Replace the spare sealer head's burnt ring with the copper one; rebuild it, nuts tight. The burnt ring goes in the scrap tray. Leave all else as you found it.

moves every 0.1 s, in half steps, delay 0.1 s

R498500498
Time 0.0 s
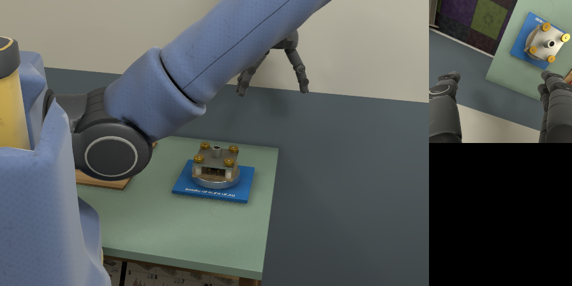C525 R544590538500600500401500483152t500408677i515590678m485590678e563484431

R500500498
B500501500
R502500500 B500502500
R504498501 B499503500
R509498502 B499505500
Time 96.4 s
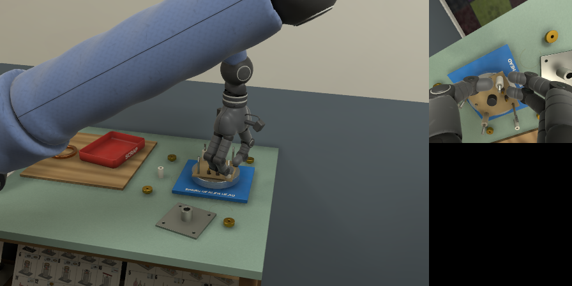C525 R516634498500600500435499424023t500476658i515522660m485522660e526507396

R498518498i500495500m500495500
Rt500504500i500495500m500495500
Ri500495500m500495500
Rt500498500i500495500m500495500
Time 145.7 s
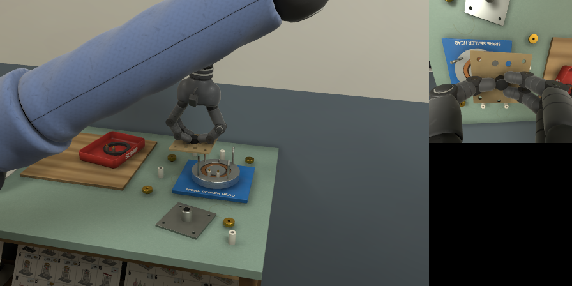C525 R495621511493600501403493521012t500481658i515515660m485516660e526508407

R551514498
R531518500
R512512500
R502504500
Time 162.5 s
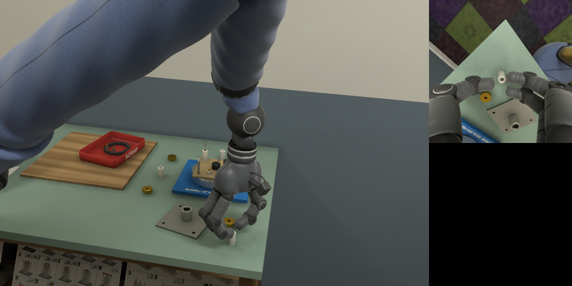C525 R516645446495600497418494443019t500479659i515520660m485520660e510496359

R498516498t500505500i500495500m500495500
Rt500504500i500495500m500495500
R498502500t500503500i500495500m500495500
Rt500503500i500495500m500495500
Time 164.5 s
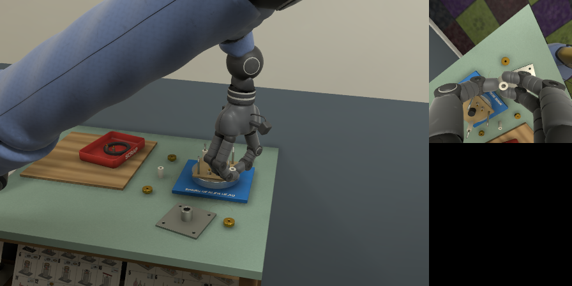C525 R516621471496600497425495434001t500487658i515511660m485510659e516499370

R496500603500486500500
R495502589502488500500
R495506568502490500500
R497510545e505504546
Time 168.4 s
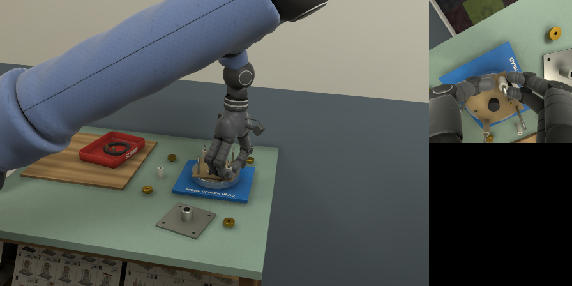C525 R516638500496600492435491425018t500479658i515520660m485520660e526508407

R498498498
R498488498
R498472498
R494450501500498500500
R486436503500496500500
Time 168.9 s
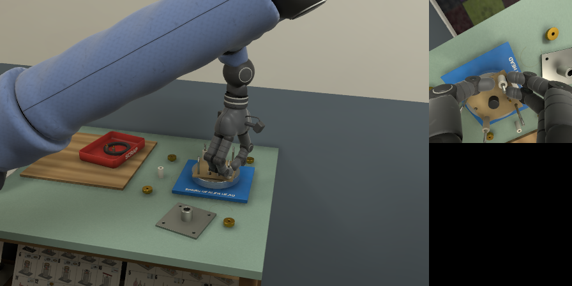C525 R515635500496600492435491425019t500479659i515520660m485520660e525506406

R469446508500492500500
R450462516500486500500
R425482525502478502500
R408494530502472502500
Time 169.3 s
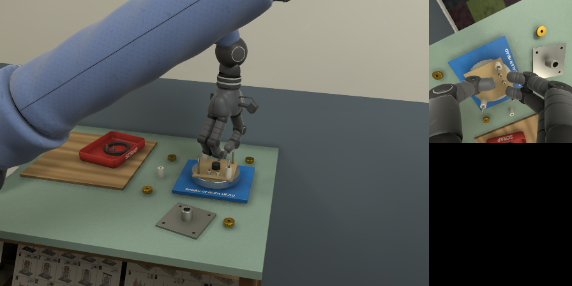C525 R509624502497600492440492421019t500479659i515520660m485520660e522501406

R399506534502468502500
R397518535502468502500
R399536534502470502500
R404552531504472501500
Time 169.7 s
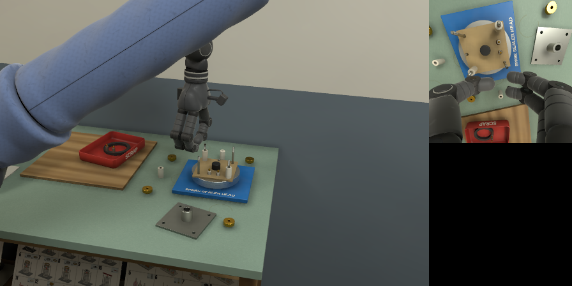C525 R489625510499600493459493409019t500479659i515520660m485520660e522502417

R418560529504476501500e502526573
R431558522503480504500e499524566
R450544514503486504500
R471528508502490502500
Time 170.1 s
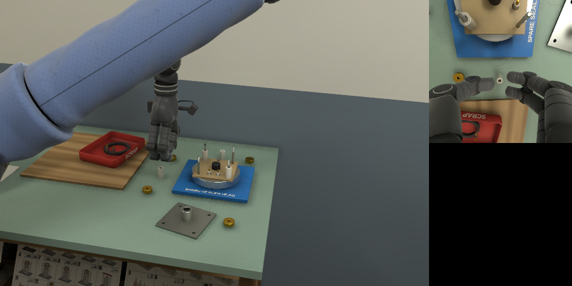C525 R471636516500600494477494403019t500479659i515520660m485520660e521506435

R487512505
hold
R500502498
hold
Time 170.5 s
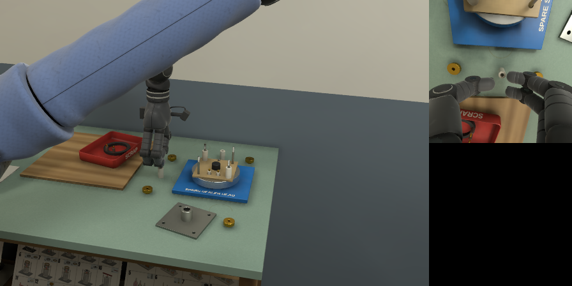C525 R467640517500600494482495402019t500479659i515520660m485520660e520507439

hold
hold
R503510495
R509520494
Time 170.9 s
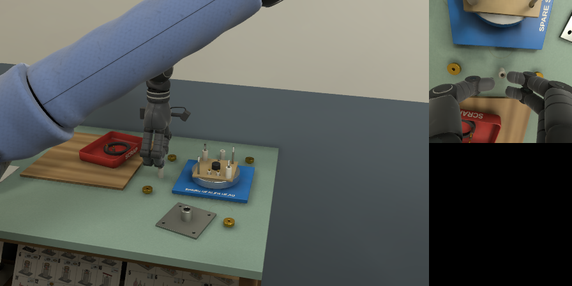C525 R467641517499600495481495402019t500479659i515520660m485520660e521508438

R507530495
R504532497t500505500i500496500m500496500
R500526498i500495500m500495500
R498516498t500505500i500495500m500495500
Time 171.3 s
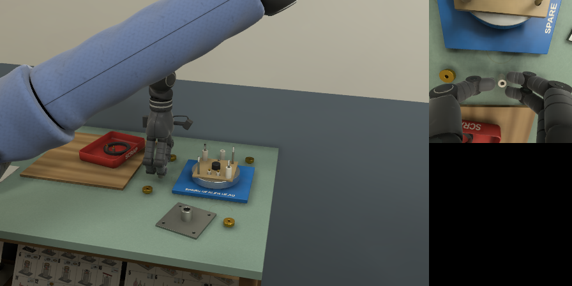C525 R469647517499600494481494402014t500481659i515518660m485518660e522511440

R498508498t500503500i500495500m500495500
Rt500503500i500495500m500495500
Rt500503500i500495500m500495500
Rt500499500i500495500m500495500
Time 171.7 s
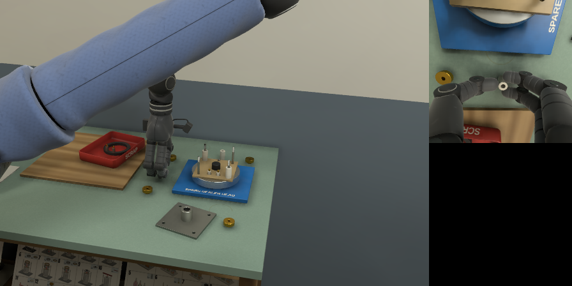C525 R469648517499600495481495402005t500485659i515512660m485512660e523513440

Rt500500499i500498500m500498500
Rt500502499i500499499m500499499
Rt500504498i500498498m500498498
R500496498t500504498
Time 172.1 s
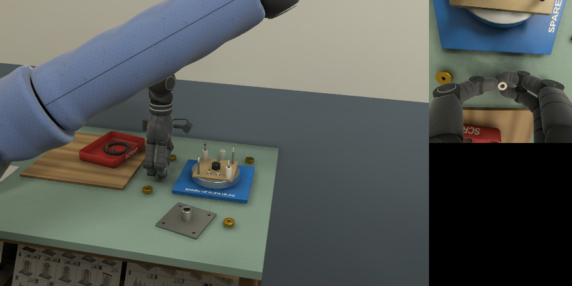C525 R469648517499600495481495402003t500485659i515510660m485511661e523513440

R500482498t500504498m500497498
R503464495500498500500
R518438488500488500500
R538418478500478500500
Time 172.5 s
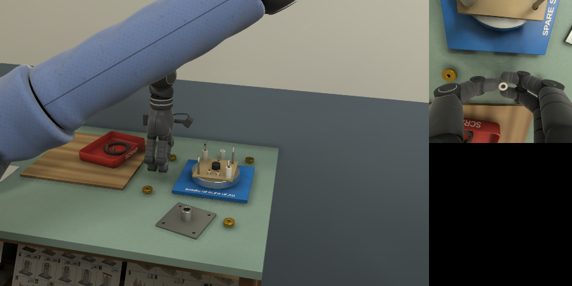C525 R469643516499600495483495402001t500486658i515510660m485510660e522511438

R557416468500468500500
R570426462500458500500
R576440461500456498500e482452420
R574454461500458498500e479456433
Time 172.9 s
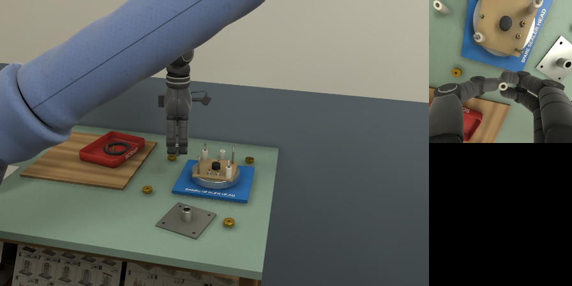C525 R483626510500600496509496401001t500486658i515510660m485510660e521502421

R561474468498464498500
R542496477498474498500
R522506487500486498500
hold
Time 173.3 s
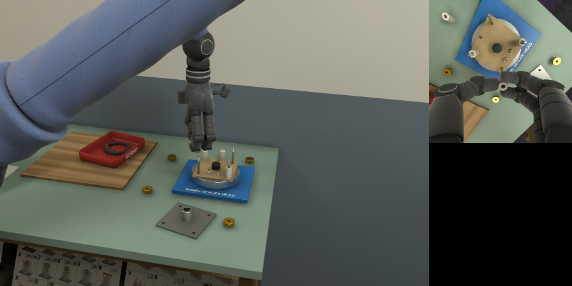C525 R494622504501600495532495406001t500486658i515510660m485510660e518495409

R499502496
hold
hold
R498506500496500499500
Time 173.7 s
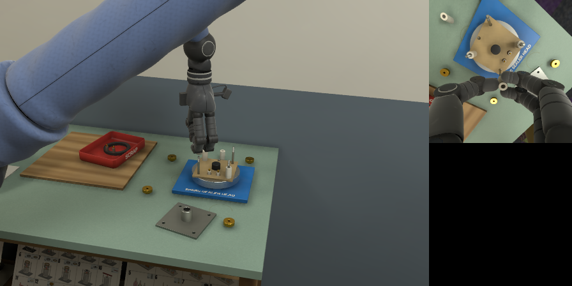C525 R495622503502600496533495406001t500486658i515510660m485510660e518495408

R496512503494500499500
R496518503
R498518498
R500522498
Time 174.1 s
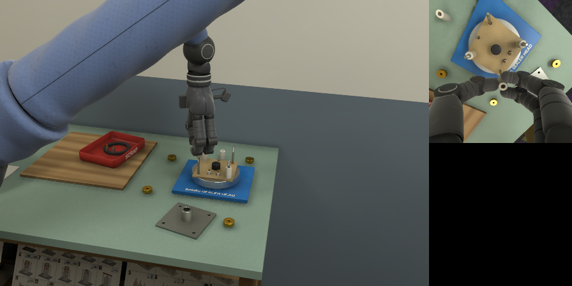C525 R495625504502600493533492406001t500486658i515510660m485510660e518496412

R500530498
R498538498
R498542498
R500538498
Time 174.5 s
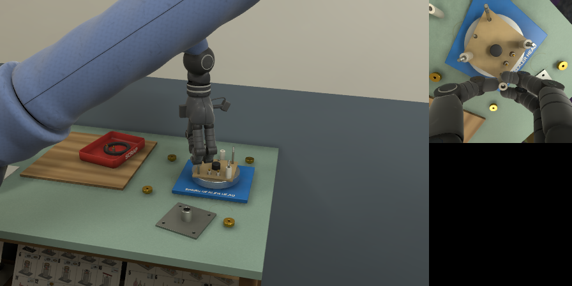C525 R495632504502600492533492406001t500486658i515510660m485510660e520499414

R498530498
R498518498
R498510498
hold
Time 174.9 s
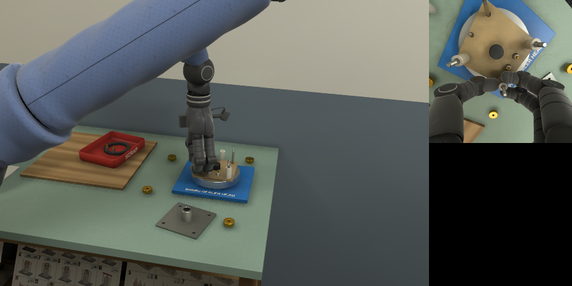C525 R495638504502600493533492406001t500487658i515510659m485510660e522503417

R500504498
hold
hold
R498500498
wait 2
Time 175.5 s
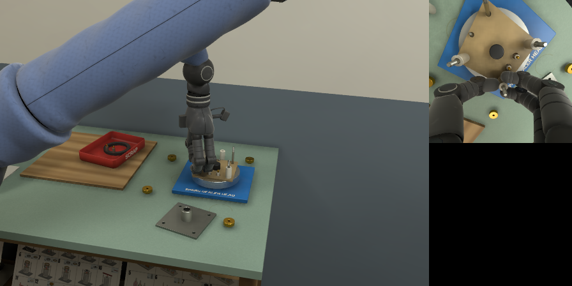C525 R495638504502600493533493406001t500487657i515509659m485510659e523503417

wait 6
Rt500502500i500499500m500499500
Rt500497500i500504500m500503500
Rt500493501i500509501m500508501
Rt500493501i500509501m500508500
Rt500495501i500508501m500508501
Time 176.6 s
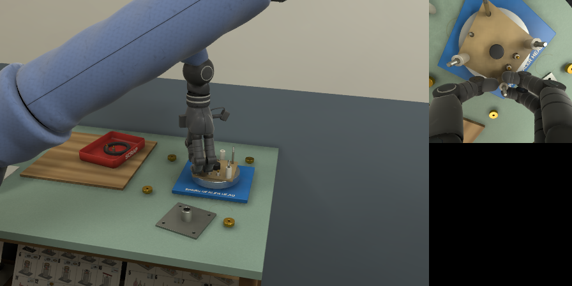C525 R495638504502600493533492406007t500484658i515513659m485513660e523503417

Ri500504500m500504500
Ri500501500m500501500
hold
R500492498
R500480498
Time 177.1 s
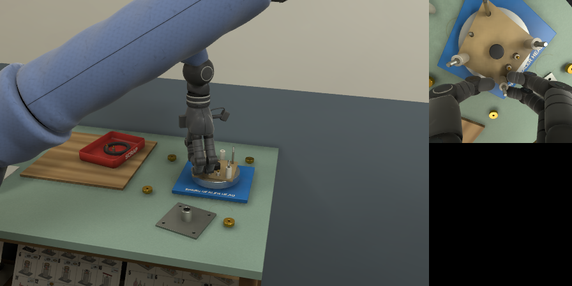C525 R495638504502600493533492406019t500479659i515520660m485520660e523503417

R498460498
R498440498
R498440498
R500456498
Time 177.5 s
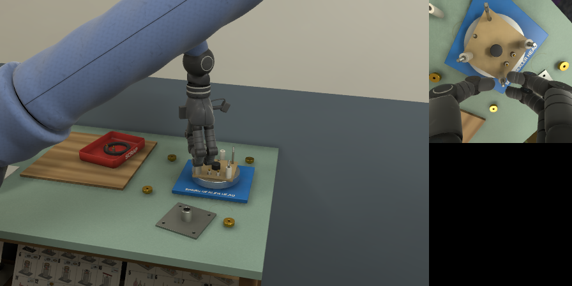C525 R495630504502600493533493406019t500479659i515520660m485520660e520499414

R503478505500496502500
R508492519500490502500
R514500542500482500500
R521500565500470500500
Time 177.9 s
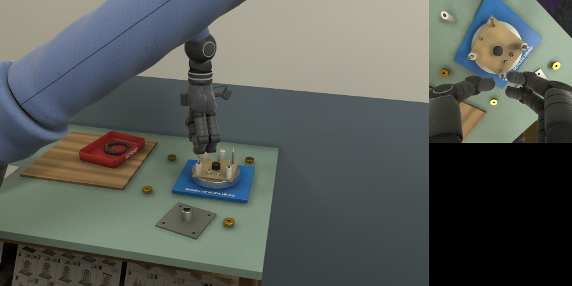C525 R496623506501600493536493407019t500479659i515520660m485520660e518496413

R529504584502460500500
R535508595502456500500
R538524599504454499500
R536544597504454499500
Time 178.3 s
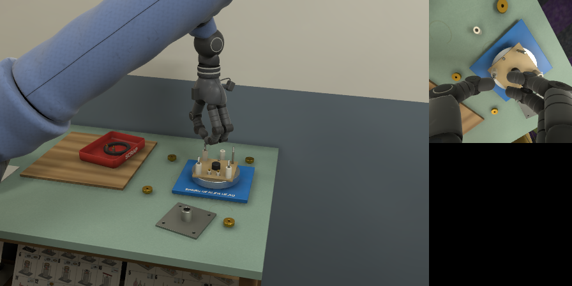C525 R502624523503600494560493420019t500479659i515520660m485520660e515495428

R530558582504460499500
R525562564504470499500
R516550542506480499500
R509534523504488499500
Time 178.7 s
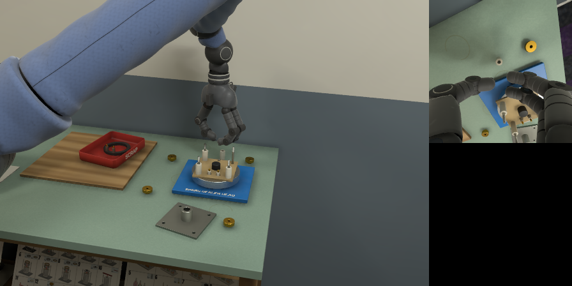C525 R509635542504600495581494441019t500479659i515520660m485520660e513500446

R502516508504494499500
R498506502
hold
hold
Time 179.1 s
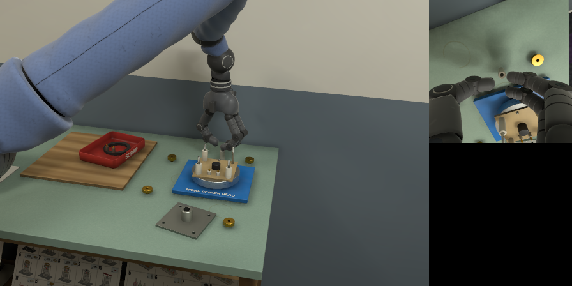C525 R510640545504600497584495446019t500479659i515520660m485520660e513502450

R500502498
R502510502
R505518505
R505528505
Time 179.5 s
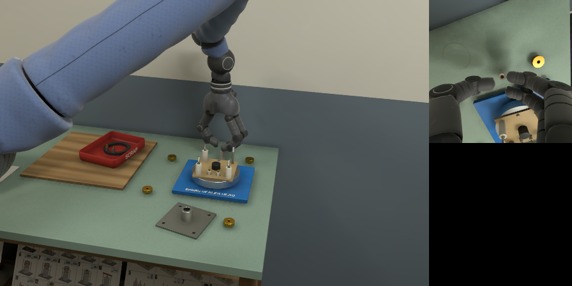C525 R511642546504600497584495446019t500479659i515520660m485520660e513503450

R502532502t500505500i500496500m500496500
R500526498t500506500i500495500m500495500
R500516498i500495500m500495500
R500508498t500504500i500495500m500495500
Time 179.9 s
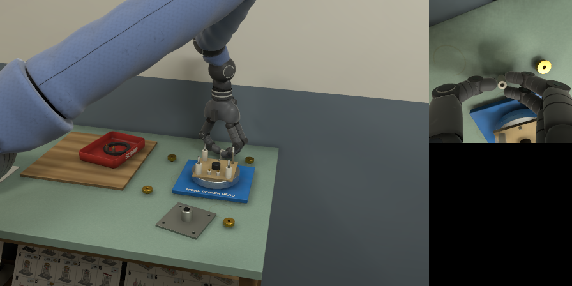C525 R512648546504600497584495446010t500483659i515516660m485516660e514506453

Rt500503500i500495500m500495500
Rt500503500i500495500m500495500
R498498498t500498500i500500499m500495500
Rt500500499i500499499m500499499
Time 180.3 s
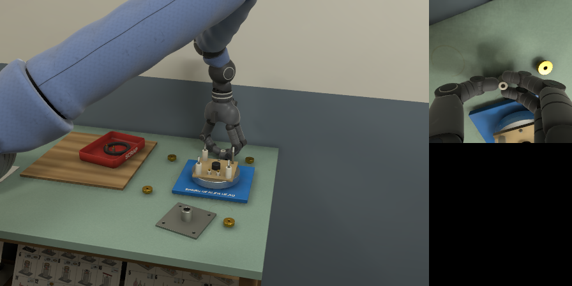C525 R512648546504600497584495446003t500486659i515512661m485511661e515507453

Rt500503498i500498499m500499499
Rt500504498i500497499
R500498498
R500486498
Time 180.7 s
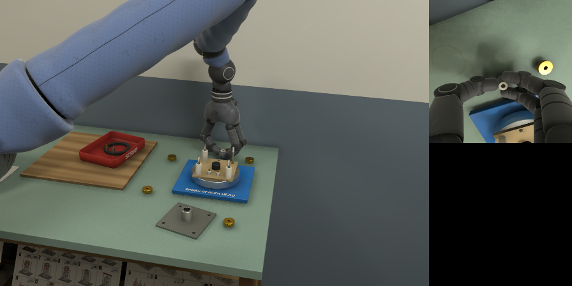C525 R512648546504600497584495446002t500486658i515512660m485511660e515507453

R499472496m500498499
R498450490
R502432481500502500500i500497499
R507420462500506500500
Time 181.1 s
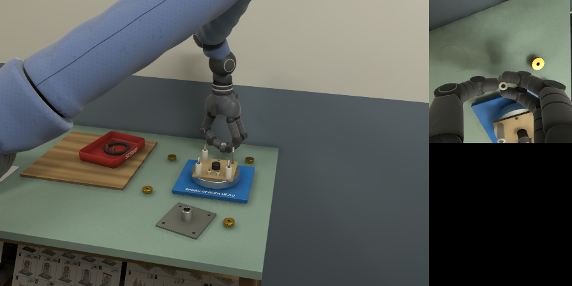C525 R512641545504600498584495446002t500486658i515511660m485510660e514504450

R511422443500508500500t500503499
R516432426498512500500
R518446417498512500500
R517464423498512498500t500503498i500496498m500497498
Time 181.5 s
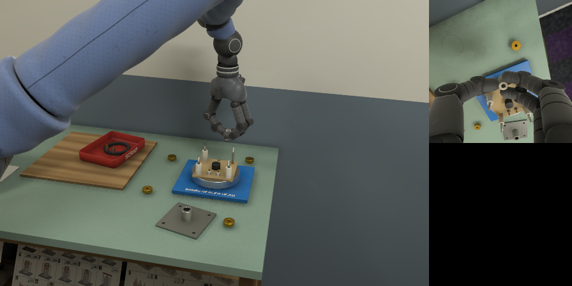C525 R515625532504600498580496440002t500487658i515511660m485510660e514496435

R514480436498510498500
R509498455
R506506470498504500500
R503508483
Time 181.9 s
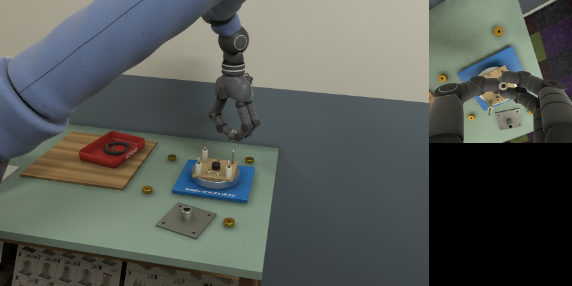C525 R518622521504600497576495436001t500487658i515511660m485509659e515493421

R499502494
hold
hold
R498504500499500496500
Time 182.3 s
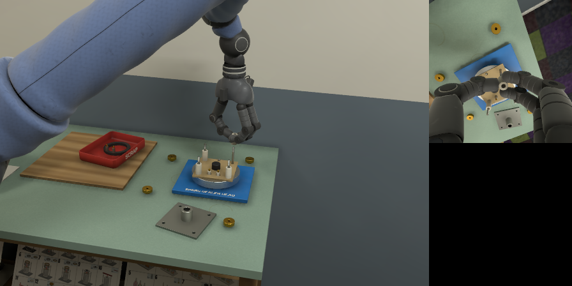C525 R518622519504600497576495435001t500487658i515511660m485509659e515493420

R498510500499500494500
R496514499
R497518496
R500524498
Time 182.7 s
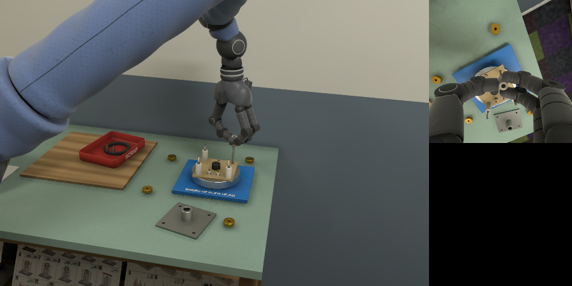C525 R518625520506600496575493435001t500487658i515511660m485509659e515493422

R498532498
R498538498
R498542498
R498536498
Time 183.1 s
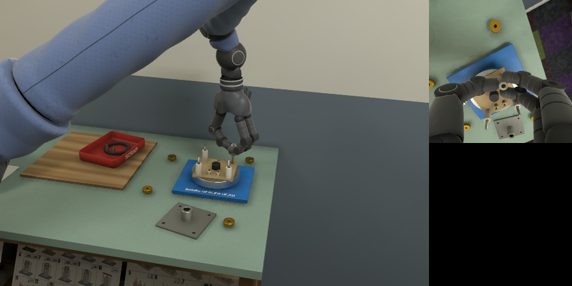C525 R518632520506600496575492435001t500487658i515511660m485509659e517497424

R498530498
R500518498
R500510498
hold
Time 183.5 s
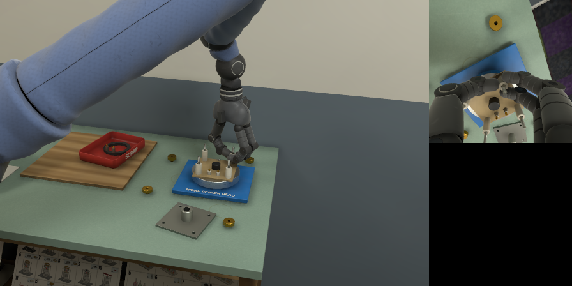C525 R518638520506600496575493435001t500487658i515511660m485509659e519500426

hold
Rt500502499i500497499m500499500
Rt500501500i500499500
Rt500499500i500501500m500501500
Rt500498500i500502500m500502500
Rt500496500i500503500m500504500
Rt500495500i500505500m500505500
Rt500494500i500508500m500509501
Ri500508500m500510501
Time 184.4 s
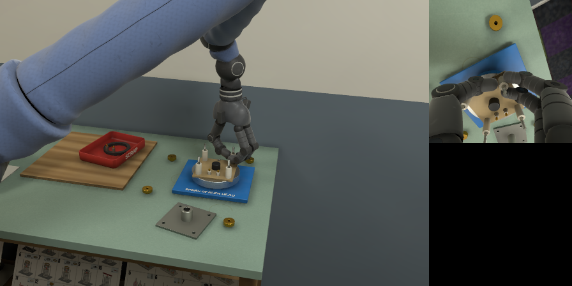C525 R518638520506600496575493435008t500483658i515514660m485513659e519500426

Ri500504500m500506501
Ri500501500m500501500
Rt500500501i500499500m500499500
R498488498
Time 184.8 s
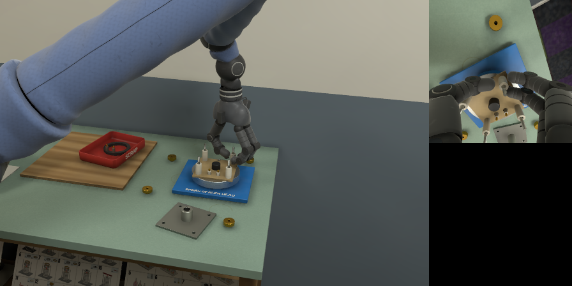C525 R518638520506600496575493435019t500479658i515521660m485521660e519500426

R497472496t500496500i500504500m500504500
R496448493t500493500i500507500m500507500
R493436487
R484442473500496500500
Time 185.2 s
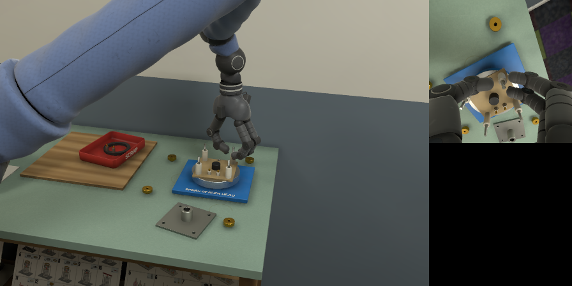C525 R518632519507600496575493435026t500475658i515524660m485523660e517497424

R475460454500492500500
R464478430500490500500
R456490413498490500500
R450498404498488502500
